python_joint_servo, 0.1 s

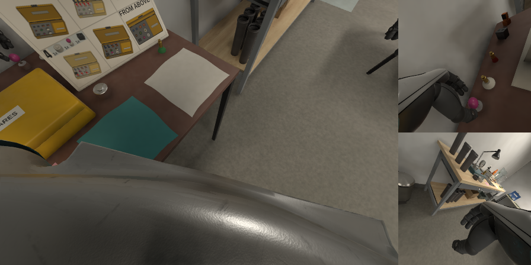R joints 104 62 -87 83 -98 61 -165, 619 -391 182, 0 0 -100, 99 13 0, 40, tips 15 19 124, 21 74 125, 4 74 125. L joints 106 87 -113 50 107 -41 -10, 417 774 75, 0 0 -100, -85 -53 0, 46, tips 15 -16 124, 21 -77 125, 4 -77 125. Torso joints 254. Base. Head 14 69. Camera 144 14 462, 35 9 -93, 25 -97 0
right.servo_j([1.808, 1.077, -1.513, 1.442, -1.715, 1.063, -2.875])
right.gripper.move(0.040)
right.move_thumb(0.015, 0.019, 0.124)
right.move_index(0.021, 0.074, 0.125)
right.move_middle(0.004, 0.074, 0.125)
left.servo_j([1.848, 1.523, -1.969, 0.876, 1.875, -0.711, -0.171])
left.gripper.move(0.046)
left.move_thumb(0.015, -0.016, 0.124)
left.move_index(0.021, -0.077, 0.125)
left.move_middle(0.004, -0.077, 0.125)
torso.move(0.254)
base.move(0.000, 0.000, 0.000)
head.move(0.251, 1.200)

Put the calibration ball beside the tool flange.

right.servo_j([1.808, 1.076, -1.513, 1.442, -1.715, 1.063, -2.875])
right.move_index(0.021, 0.075, 0.125)
left.servo_j([1.775, 1.493, -1.993, 0.842, 1.979, -0.646, -0.216])
